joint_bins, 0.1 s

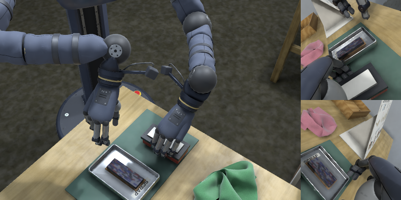R joints 81 23 -90 94 48 -102 112, 584 -111 124, 0 0 -100, 73 -69 0, 50, tips 15 14 124, 24 79 125, 7 79 125, -10 41 66, -22 39 60. L joints 46 11 -34 69 57 -75 -31, 613 36 39, -9 -7 -99, -49 87 -2, 57, tips 15 -8 125, 21 -80 126, 4 -80 125, -12 -80 121, -28 -77 109. Torso joints 682. Base. Camera 1122 -214 867, -61 25 -75, 38 93 0

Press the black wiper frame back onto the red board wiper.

128 128 128 128 128 128 128 132 128 128 128 128 128 128 128 128 128 128 128 128 128 128 128 128 128 128 127 128 128 128 111 128 128 128 128 128 128 128 128 128 128 128 128 128 128 128 128 128 128 128
